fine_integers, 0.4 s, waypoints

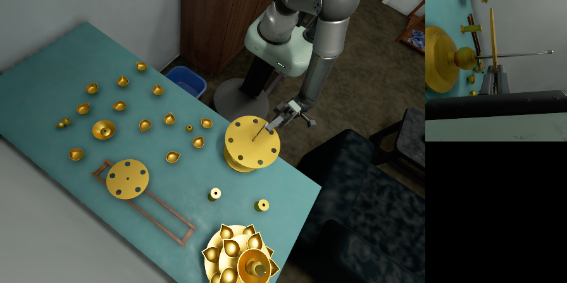R 512 228 137, 97 -26 -1, 1 0 100, 4. Camera 968 186 808, -39 -12 -91, -58 80 15
51182,22750,13706,13241,10224,10128,393

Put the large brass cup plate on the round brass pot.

51265,22618,9732,12943,10001,10260,0
